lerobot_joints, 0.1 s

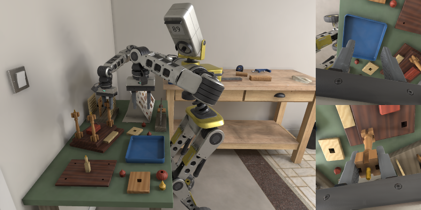R joints 108 12 -116 73 -66 76 -4, 514 -53 174, 0 -1 -100, 85 -53 0, 29. L joints 115 65 -90 112 -71 107 -56, 371 289 306, 0 0 -100, 96 -26 0, 46. Torso joints 368. Base. Camera 490 1050 633, -22 -89 -39, -97 24 0
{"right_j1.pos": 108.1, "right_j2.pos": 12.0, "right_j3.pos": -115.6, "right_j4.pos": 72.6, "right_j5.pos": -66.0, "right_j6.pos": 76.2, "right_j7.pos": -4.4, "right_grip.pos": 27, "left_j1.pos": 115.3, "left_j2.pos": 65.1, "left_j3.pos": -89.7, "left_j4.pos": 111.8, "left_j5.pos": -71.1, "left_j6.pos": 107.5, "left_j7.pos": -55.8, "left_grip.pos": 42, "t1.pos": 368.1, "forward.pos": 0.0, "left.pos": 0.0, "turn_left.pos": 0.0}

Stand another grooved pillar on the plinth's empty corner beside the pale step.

{"right_j1.pos": 107.1, "right_j2.pos": 12.0, "right_j3.pos": -116.0, "right_j4.pos": 72.8, "right_j5.pos": -66.8, "right_j6.pos": 75.1, "right_j7.pos": -4.1, "right_grip.pos": 18, "left_j1.pos": 115.3, "left_j2.pos": 65.2, "left_j3.pos": -89.7, "left_j4.pos": 111.8, "left_j5.pos": -71.1, "left_j6.pos": 107.5, "left_j7.pos": -55.8, "left_grip.pos": 42, "t1.pos": 368.1, "forward.pos": 0.0, "left.pos": -0.1, "turn_left.pos": 0.0}
